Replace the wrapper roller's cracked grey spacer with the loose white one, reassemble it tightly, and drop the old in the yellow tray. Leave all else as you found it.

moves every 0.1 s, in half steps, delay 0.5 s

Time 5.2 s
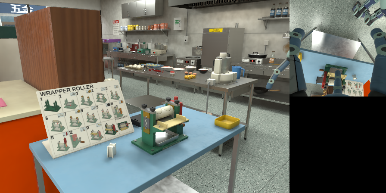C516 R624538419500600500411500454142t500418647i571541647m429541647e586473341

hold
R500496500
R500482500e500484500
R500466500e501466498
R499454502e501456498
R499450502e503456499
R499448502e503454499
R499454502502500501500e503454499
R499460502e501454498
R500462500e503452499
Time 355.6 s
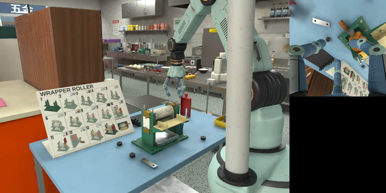C516 R544576531501600500452500412059t500463646i532518647m468519647e567465468

R509570523504492501500
R506552510504494501500
R501528502502496500500
hold
hold
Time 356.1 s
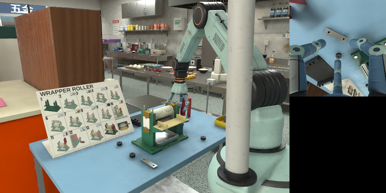C516 R550602548500600499468499405059t500463646i532518647m468519647e566484487

hold
R500512500
R498524501
R498528501
R500524502
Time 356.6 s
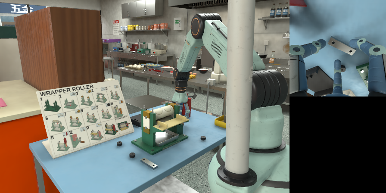C516 R552611550500600500471500404059t500463646i532518647m468519647e566488490

R500522500
R500516500
hold
R500504498
Rt500504500i495498500m504498500
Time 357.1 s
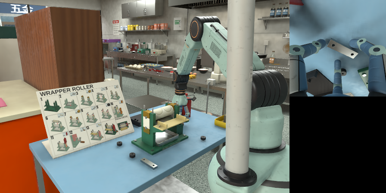C516 R551617551500600500471500404059t500463646i532518647m468519647e566492492

hold
Rt500504500
Rt500504500i496498500m504498500
Rt500504500i496498500m504498500
Rt500501500i496498500m504498500
Rt500499500i496498500m504498500
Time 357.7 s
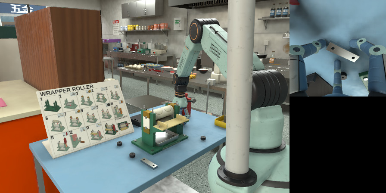C516 R551619550500600500471500404054t500466646i530517647m469517646e565493492

Rt500498500i496498500m504498500
Ri496498500m504498500
Ri499499500m504498500
Ri501501500m504498500
Rm504498500
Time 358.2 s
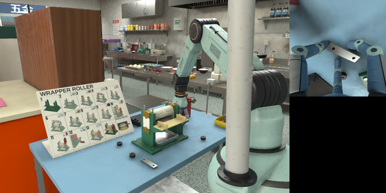C516 R551619551500600500471500404045t500469646i526515646m474515646e565493492

Rm501499500
Rt500505499i495497498m504497498
Rt500511497i487492495m511493495
Rt500517494i480488490m518489490
R500500500i484490492
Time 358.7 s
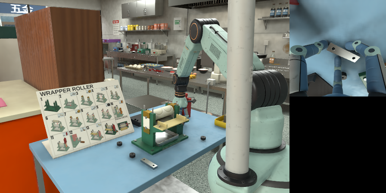C516 R551619551500600500471500404040t500467646i523514646m479513646e565493492

Rt500512496i484492493m516492492
Ri484494493m517494492
Rt500509497
Ri483495493
R500500500i483495492
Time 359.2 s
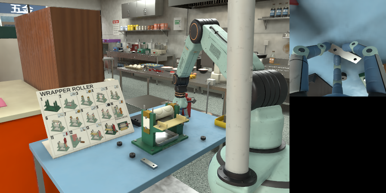C516 R551619550500600500471500404024t500476644i517508643m484507643e565493492

hold
R500496500500502500500m517494491
R500476500500506500500i482495492
R500450500500514500500i482496492m518495491
R499422498500532500500
R498406493500548500500t500506498i484492491m516494492
R496398483498560500500
